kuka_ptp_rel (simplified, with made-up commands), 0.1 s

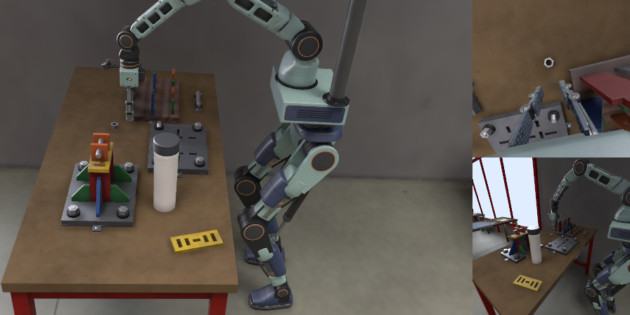R joints -8 54 -15 84 17 45 -16, 602 -21 819, 0 0 -100, 3 -100 0, 41. Torso joints 363. Base. Camera 456 1716 1839, -12 -82 -56, -99 8 10

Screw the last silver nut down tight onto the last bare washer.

PTP_REL {A1 1.52, A2 2.03, A3 1.95, A4 -4.19, A5 -2.46, A6 2.07, A7 -6.57}
